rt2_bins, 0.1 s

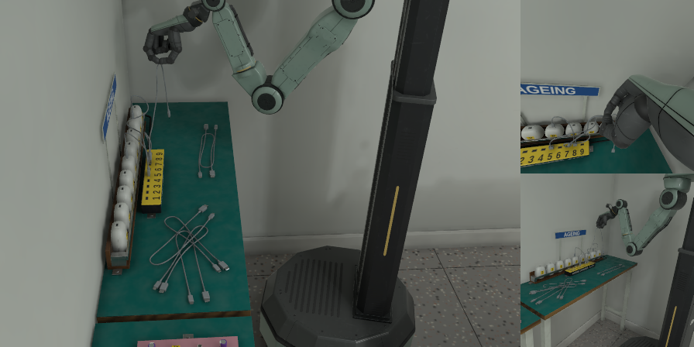R 636 57 326, 14 36 -92, 97 -22 7, 0, tips 23 46 129, 25 61 131, 8 54 75, -14 52 68. Base. Camera 91 1732 1114, 11 -82 -56, -99 -16 4

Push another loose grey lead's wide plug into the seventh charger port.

0 128 128 131 128 128 128 254 127 124 130 127 131 130 128 128 128 128 128 127 128 128 128
